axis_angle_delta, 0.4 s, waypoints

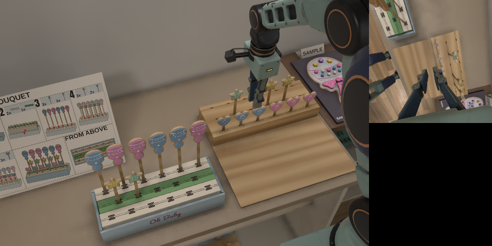R 523 25 225, 1 0 -100, 100 1 1, 18. Base. Camera -210 452 1095, 62 -18 -76, -32 -95 -3

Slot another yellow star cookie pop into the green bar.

position: 9.7 -10.5 -1.7; rotation: -0.63 0.77 0.00 0.8; gripper: 2.2
base: 0.0 0.0 0.0
